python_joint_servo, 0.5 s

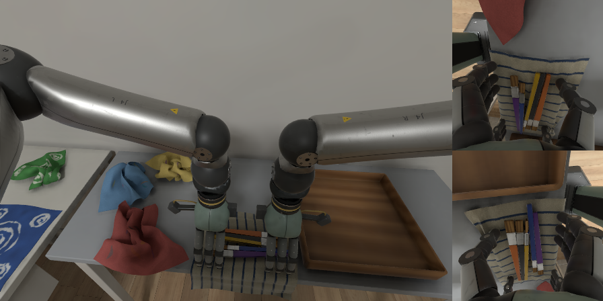R joints 106 26 -109 119 -73 13 3, 405 -92 23, -10 -1 -99, -100 1 10, 97, tips 0 -58 145, 23 56 147, 0 56 147, -23 56 147. L joints 108 20 -111 117 -70 14 4, 406 64 23, -10 1 -100, 100 -1 -10, 101, tips 0 60 145, 23 -59 147, 0 -59 147, -23 -59 147. Torso joints 616. Base. Camera 137 7 552, 75 7 -65, 9 -100 0
right.servo_j([1.857, 0.445, -1.908, 2.081, -1.268, 0.222, 0.045])
right.gripper.move(0.097)
right.move_thumb(0.000, -0.058, 0.145)
right.move_index(0.023, 0.056, 0.147)
right.move_middle(0.000, 0.056, 0.147)
right.move_ring(-0.023, 0.056, 0.147)
left.servo_j([1.883, 0.354, -1.932, 2.041, -1.219, 0.248, 0.077])
left.gripper.move(0.101)
left.move_thumb(0.000, 0.060, 0.145)
left.move_index(0.023, -0.059, 0.147)
left.move_middle(0.000, -0.059, 0.147)
left.move_ring(-0.023, -0.059, 0.147)
torso.move(0.616)
base.move(0.000, 0.000, 0.000)

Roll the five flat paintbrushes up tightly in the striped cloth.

right.servo_j([1.846, 0.420, -1.925, 1.956, -1.275, 0.264, -0.056])
right.gripper.move(0.100)
right.move_thumb(0.000, -0.062, 0.145)
right.move_index(0.023, 0.057, 0.147)
right.move_middle(0.000, 0.057, 0.147)
right.move_ring(-0.023, 0.057, 0.147)
left.servo_j([1.872, 0.341, -1.954, 1.918, -1.224, 0.298, -0.032])
left.gripper.move(0.104)
left.move_thumb(0.000, 0.063, 0.145)
left.move_index(0.023, -0.058, 0.147)
left.move_ring(-0.023, -0.058, 0.147)
